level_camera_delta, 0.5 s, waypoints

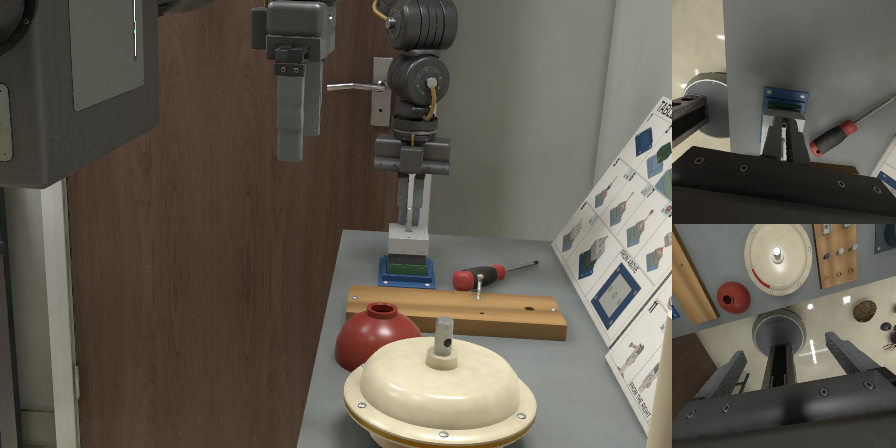R -28 150 791, 0 100 0, -11 0 -99, 110. L 124 357 1254, 0 100 0, 99 0 -16, 8. Base. Camera 444, 1 29 96, 100 -4 0

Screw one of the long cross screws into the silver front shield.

R500500500 L499500499500597500515 B500500500
